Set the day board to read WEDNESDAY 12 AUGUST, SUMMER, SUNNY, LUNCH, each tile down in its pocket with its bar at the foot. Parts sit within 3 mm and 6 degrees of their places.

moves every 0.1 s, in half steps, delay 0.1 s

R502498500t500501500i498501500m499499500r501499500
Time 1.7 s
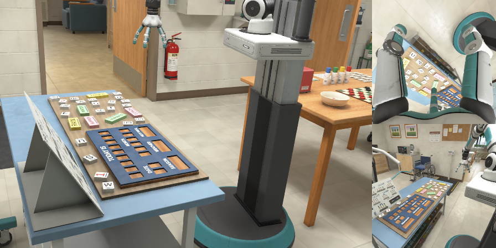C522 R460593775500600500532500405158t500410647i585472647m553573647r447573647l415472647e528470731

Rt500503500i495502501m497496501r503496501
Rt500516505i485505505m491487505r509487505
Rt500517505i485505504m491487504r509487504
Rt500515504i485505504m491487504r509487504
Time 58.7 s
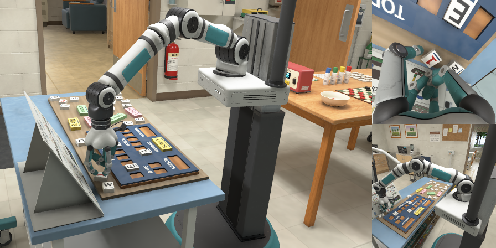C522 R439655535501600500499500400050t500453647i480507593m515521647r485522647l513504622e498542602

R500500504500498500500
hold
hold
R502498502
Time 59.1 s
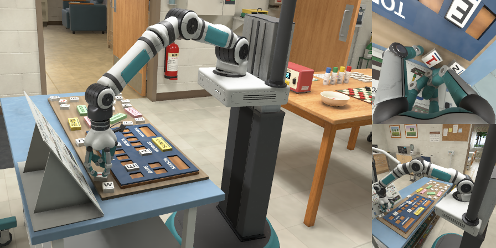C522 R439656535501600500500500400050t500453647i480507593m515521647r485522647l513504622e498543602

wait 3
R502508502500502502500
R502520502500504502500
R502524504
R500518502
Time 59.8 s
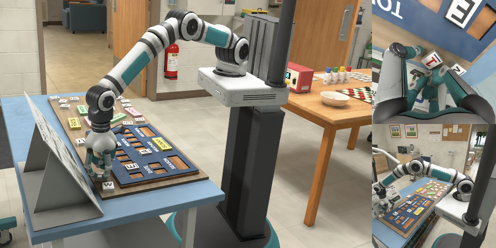C522 R439659535500600501498501400050t500453647i480507593m515521647r485522647l513504622e497545601

R500510502
hold
hold
hold
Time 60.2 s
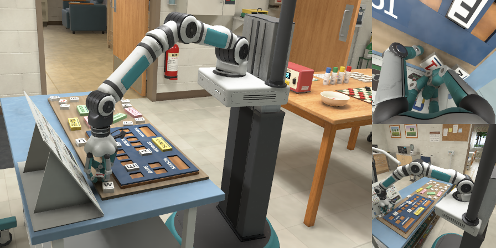C522 R439661535500600500498500400050t500453647i480507593m515521647r485522647l513504622e497546601

Rt500508501m498497500r502496500
hold
Rt500509500m497496500
Rt500510499m497496499r503497500
Rt500510499r503496500
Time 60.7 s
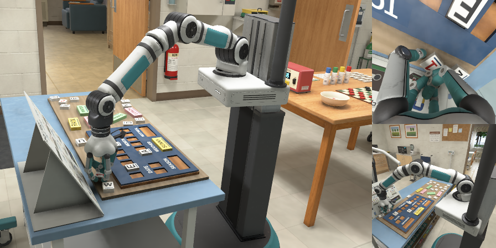C522 R439661535500600500498500400037t500464647i480507593m512517647r487518647l513504622e497546601

Rt500508499
Rt500505499m499499500r501498500
Rt500508498m499498500r502497499
Rt500511496m498496499r503496498
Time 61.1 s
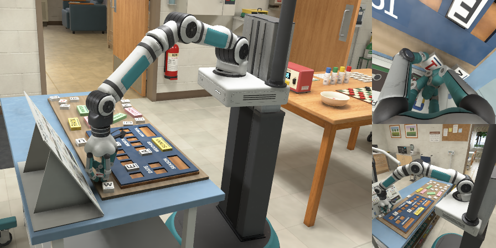C522 R439661535500600500498500400031t500469647i480507593m511516647r488516647l513504622e497546601

Rt500513495m498495499r503494497
Rt500513494m497494498r503492496
Rt500513494m497493497r503491496
Rm498492496r502490496
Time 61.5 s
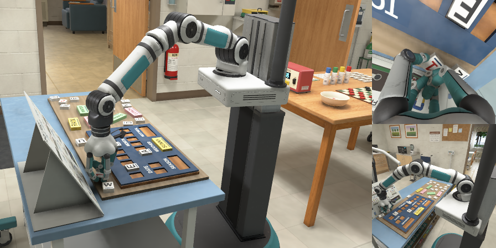C522 R439661535500600500498500400030t500472646i480507593m511517648r489517648l513504622e497546601

R500490502
R502478502
R512456505498496500500
R531442510498492500500
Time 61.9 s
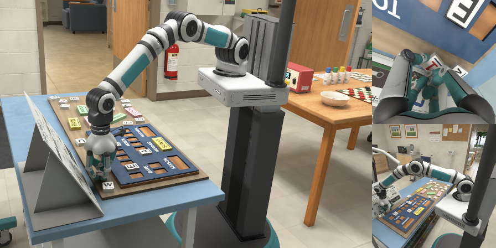C522 R439659535500600500499500400030t500472646i480507593m511517647r489517648l513504622e497545601

R561448519496484500500
R589466525494476500500
R608482530494470502500
R616492534494466502500
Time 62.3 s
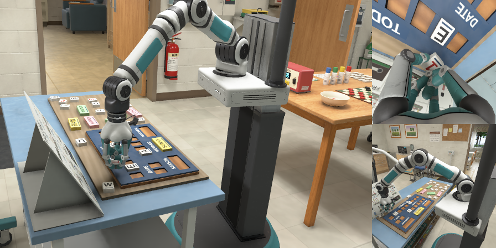C522 R453650539499600496512497401030t500472646i480507593m511517647r489517648l513504622e504529605

R616498534494468502500
R608498532494470502500
R592498527494474502500
R575500522496478502500
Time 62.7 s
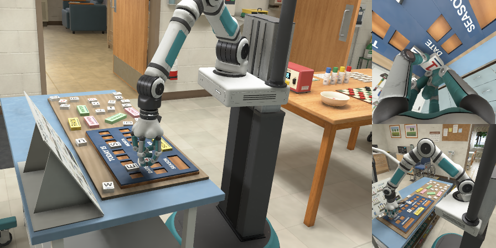C522 R479649546498600491537492407030t500472646i480507593m511517647r489517648l513504622e518512610

R555508517496484502500
R537514512498490500500
R521512509
R510506503500498500500
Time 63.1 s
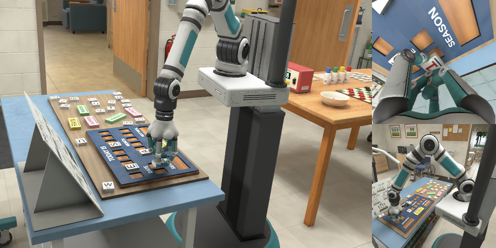C522 R488652548498599489545491411030t500472646i480507593m511517647r489517648l513504622e521510610

R504502502
hold
hold
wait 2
R502510504494500498500
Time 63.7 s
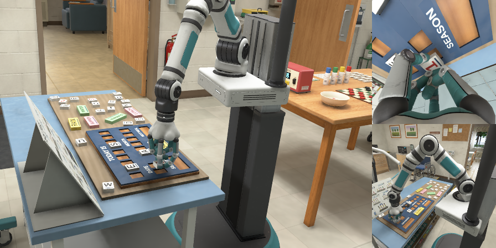C522 R488652548498599489545492411030t500472646i480507593m511517647r489517648l513504622e521510610

R502520504490500497500
R500520504
R498512502
R500506504498502500500
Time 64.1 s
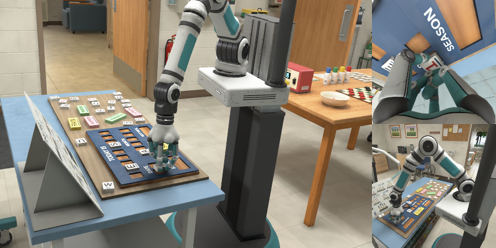C522 R488656548499599485545487412030t500472646i480507593m511517647r489517648l513504622e520512610

R502502508500502500500
R502500504508500498500
R502502500516500497500
R502504496518500499500
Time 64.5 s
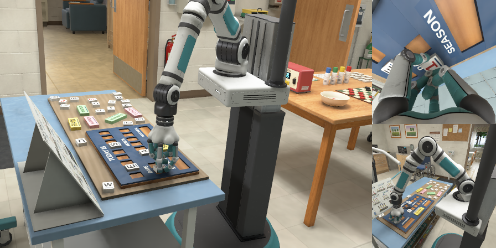C522 R488657549500599487544488411030t500472646i480507593m511517647r489517648l513504622e519512609

R502502496518500501500
R500502498512500501500t500499500m500497498r501497498
R500500500m500496498r501495497
Rt500501500
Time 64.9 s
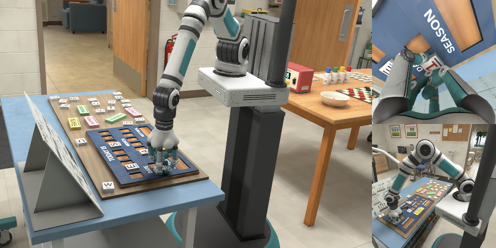C522 R488658548500600499544499410030t500471647i480507593m511516647r489517647l513504622e520516605

Rr501496499
Rr501497499
hold
Rt500492499m503503500r497503500
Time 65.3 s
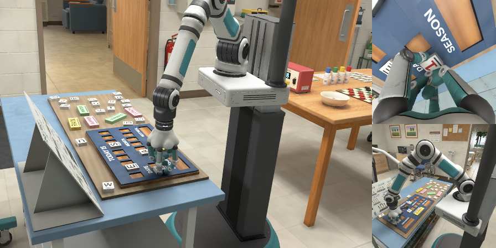C522 R488658548500600499544500410030t500470647i480507593m511516647r489516647l513504622e520516605

Rt500495498
Rt500494498m503503500r497503500
Rt500492499m503503499r497503499
Rt500488501m502503499
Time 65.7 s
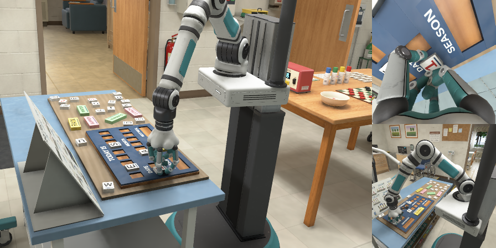C522 R488658548500600499544499410039t500463645i480507593m514518646r487518646l513504622e520516605

Rt500489501m502503500r497504500
Rt500495501m501502501r499502501
hold
hold
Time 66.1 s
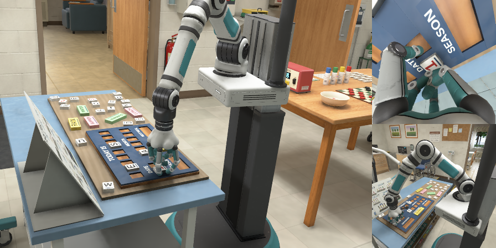C522 R488658548500600499544499410051t500452646i480507593m516521646r484521646l513504622e520516605

hold
R500486502r500500501
R496474498r501500501
R477466483500504500500
R454466466502506500500t500501500r500500499
